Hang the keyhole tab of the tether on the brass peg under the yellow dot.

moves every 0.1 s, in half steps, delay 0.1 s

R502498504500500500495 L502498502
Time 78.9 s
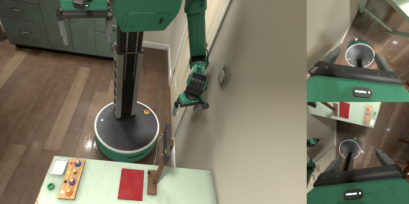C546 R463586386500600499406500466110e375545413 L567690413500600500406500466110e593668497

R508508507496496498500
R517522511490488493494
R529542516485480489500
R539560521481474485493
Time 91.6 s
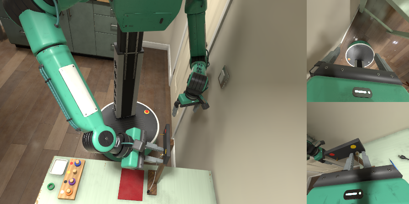C546 R528644329585551512497527404035e432560380 L567690413500600500406500466110e593668497

R456494505500500500540
R442488504
R433484505500500500540
R433480505500500500530
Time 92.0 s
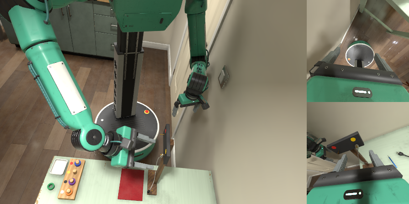C546 R518643329585551512497527404089e424558382 L567690413500600500406500466110e593668497

R439482506
R454484503
R470488504500498500500
R486492503
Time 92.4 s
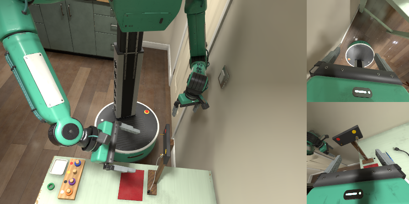C546 R506640330585551512497527404110e415556385 L567690413500600500406500466110e593668497

hold
R502498504
hold
hold
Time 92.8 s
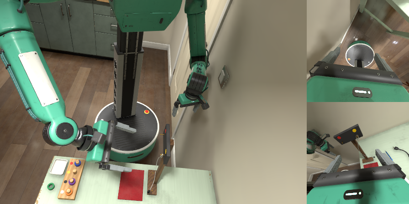C546 R505639330585551512498527404110e415556385 L567690413500600500406500466110e593668497

hold
hold
hold
hold
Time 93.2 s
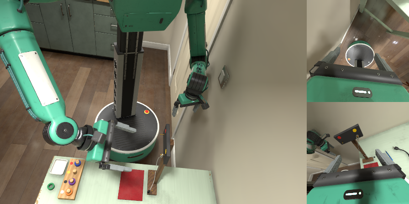C546 R505639330585551512498527404110e415556385 L567690413500600500406500466110e593668497

hold
hold
hold
hold
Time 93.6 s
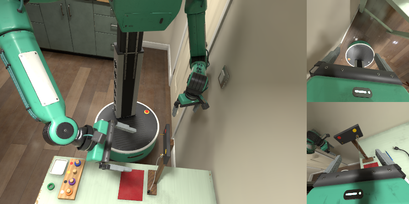C546 R505639330585551512498527404110e415556385 L567690413500600500406500466110e593668497

done
